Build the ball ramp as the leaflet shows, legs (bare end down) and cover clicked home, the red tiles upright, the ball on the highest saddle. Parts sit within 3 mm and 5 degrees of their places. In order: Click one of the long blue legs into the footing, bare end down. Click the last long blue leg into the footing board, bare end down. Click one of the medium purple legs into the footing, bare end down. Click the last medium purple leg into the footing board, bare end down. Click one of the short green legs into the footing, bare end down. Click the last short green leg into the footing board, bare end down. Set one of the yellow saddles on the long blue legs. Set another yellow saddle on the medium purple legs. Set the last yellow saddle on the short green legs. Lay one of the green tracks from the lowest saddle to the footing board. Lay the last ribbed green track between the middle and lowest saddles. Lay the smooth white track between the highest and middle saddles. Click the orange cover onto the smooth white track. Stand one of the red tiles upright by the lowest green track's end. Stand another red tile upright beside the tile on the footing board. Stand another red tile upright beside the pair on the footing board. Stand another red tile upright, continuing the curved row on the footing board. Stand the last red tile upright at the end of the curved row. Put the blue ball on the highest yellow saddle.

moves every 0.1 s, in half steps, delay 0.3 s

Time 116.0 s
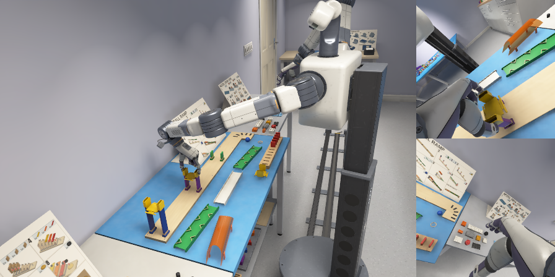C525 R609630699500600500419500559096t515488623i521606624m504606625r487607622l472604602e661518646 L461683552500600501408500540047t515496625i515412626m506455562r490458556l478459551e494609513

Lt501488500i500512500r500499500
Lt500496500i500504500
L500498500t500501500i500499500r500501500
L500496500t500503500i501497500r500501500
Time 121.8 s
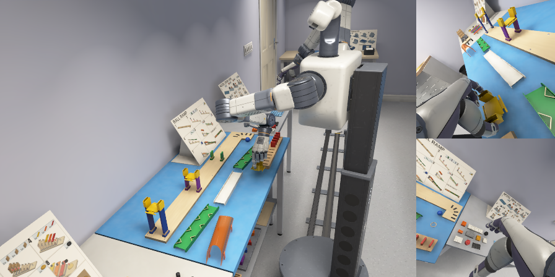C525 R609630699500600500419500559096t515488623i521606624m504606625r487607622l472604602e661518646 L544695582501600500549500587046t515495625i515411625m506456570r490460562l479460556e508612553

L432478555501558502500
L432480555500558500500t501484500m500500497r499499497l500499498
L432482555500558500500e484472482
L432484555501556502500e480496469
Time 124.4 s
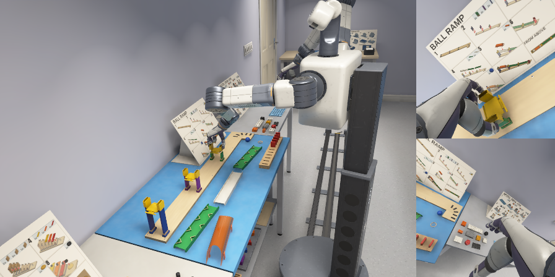C525 R609630699500600500419500559096t515488623i521606624m504606625r487607622l472604602e661518646 L493688624500600500591500459047t516495625i515411625m506455562r490457556l478458551e499596544

L500508500
L500508500t500484499
L500508500
L500506500
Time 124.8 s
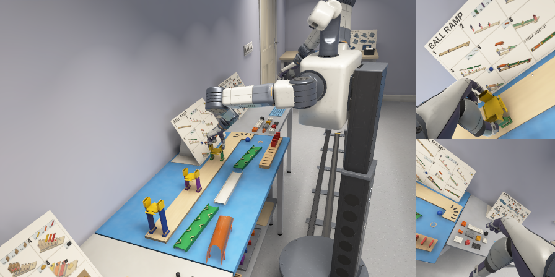C525 R609630699500600500419500559096t515488623i521606624m504606625r487607622l472604602e661518646 L493689623501600499591499459047t516495625i515411625m506455562r490457556l478458551e499596544

hold
hold
hold
L500506500
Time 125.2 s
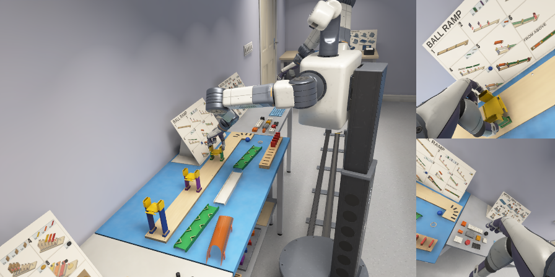C525 R609630699500600500419500559096t515488623i521606624m504606625r487607622l472604602e661518646 L493690623501600499591499459047t515495624i515411626m506455562r490457556l478458551e499597544

L500510500
L500514500
L501512502
L501514502
L500514500
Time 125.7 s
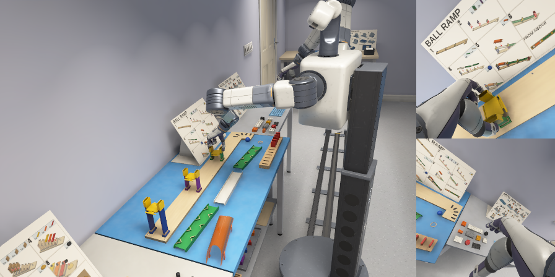C525 R609630699500600500419500559096t515488623i521606624m504606625r487607622l472604602e661518646 L493692623501600499591499459047t515495624i515411626m506455562r490457556l478458551e499598544

L500514500
L500510500
L500506500
hold
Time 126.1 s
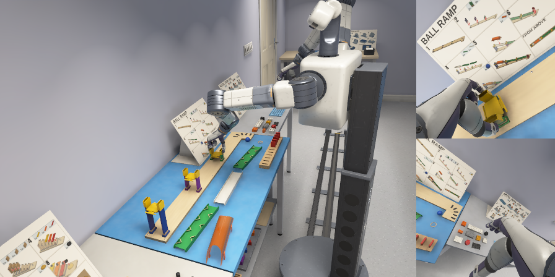C525 R609630699500600500419500559096t515488623i521606624m504606625r487607622l472604602e661518646 L493695623501600499591499459047t515495624i515411626m506455562r490457556l478458551e500600545

hold
Lt501489500i501512500
Lt500496500i500504500
L500498500t500501500i500499500
Lt500503500i500497500
L500488500t500505500i500495500
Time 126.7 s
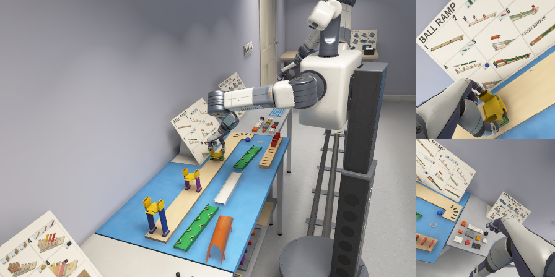C525 R609630699500600500419500559096t515488623i521606624m504606625r487607622l472604602e661518646 L493696623501600499591499459047t515495624i515411625m506455562r490457556l478458551e500601545

L500480500t500509500i500492500m500501505r500502504l501502502
L500466500t500506500i500494500m500501506l500501503
L500460500i500498500m500499507r500502507l500502506
L500460500m500500506r500500504
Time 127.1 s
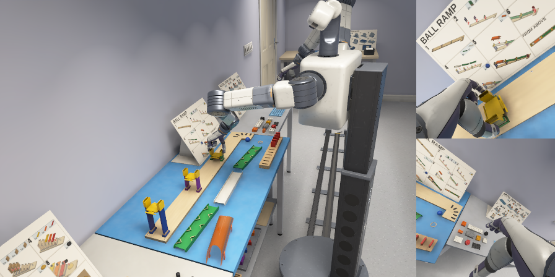C525 R609630699500600500419500559096t515488623i521606624m504606625r487607622l472604602e661518646 L493694623501600499591499459054t515500624i515406625m506455563r490457556l478458551e500600545

L500472500m500500505r500500502l500500503
L500484500m500501504r500500502l501500502
hold
Lr500500502
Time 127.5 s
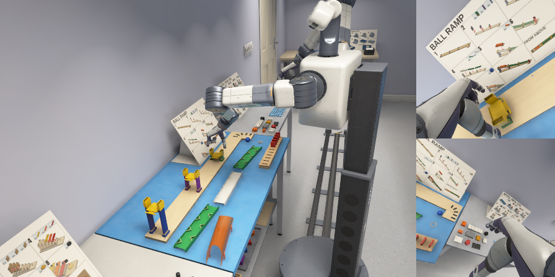C525 R609630699500600500419500559096t515488623i521606624m504606625r487607622l472604602e661518646 L493687623501600500591499459060t515505624i515402625m506456571r490459562l478461557e499596544

Lr500500502l500500501
hold
Li500499500m500500501
Lt500502500i501497500m499499512r499500503l500501501
Lt500505499i504495499m498489532r499499525l502503513
Lt500506499i505494499m498460546r497474551l499491538
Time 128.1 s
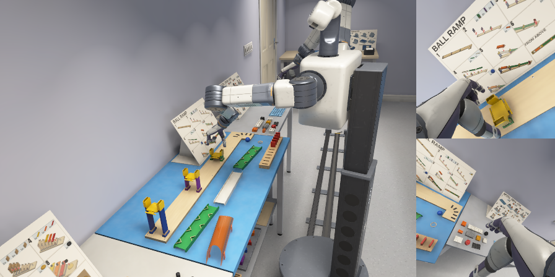C525 R609630699500600500419500559096t515488623i521606624m504606625r487607622l472604602e661518646 L493686623501600499591499459060t515504624i515402625m506457574r490459566l478461559e498594543

Lt500506499i504495499m498441537r495445551l494460547
Lm500449517r498437528l491434527
Lm500476502r501465507
Lm500491499r502484498l499475494
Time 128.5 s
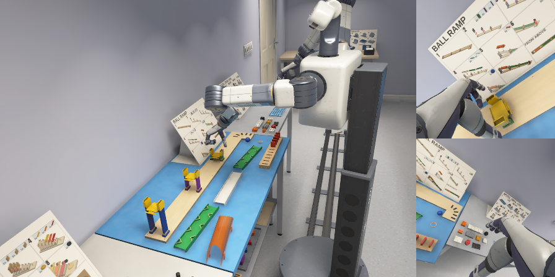C525 R609630699500600500419500559096t515488623i521606624m504606625r487607622l472604602e661518646 L493686623501600499591499459080t515510623i520396625m504434617r488449607l479460588e498595543

Lr501493499l501493497
L508494499t500488501i500511501m500512500r500508499l501504502
L523486501502502499500t500484501m500512500r500510499l500507504
L551484503504506499500t500485501i500513500m500512500r500510499l500507503
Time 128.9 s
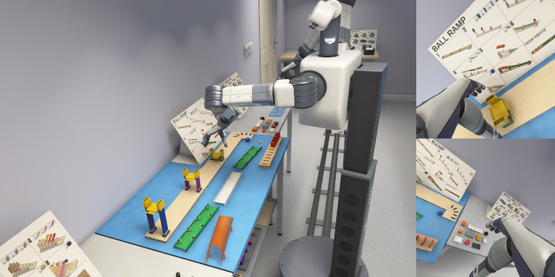C525 R609630699500600500419500559096t515488623i521606624m504606625r487607622l472604602e661518646 L493686623501600499591499459096t515512623i521394624m504395625r488398623l472400604e498595543

L578492502506510498500t500497500i500501500m500501500r500505500l500505502
L602506503508512498500t500493500i500505500m500504500r500505500l500504502
L613516504508512498500t500496500i500502500m500501500
L615528505509512495500t500491500i500505500m500502500
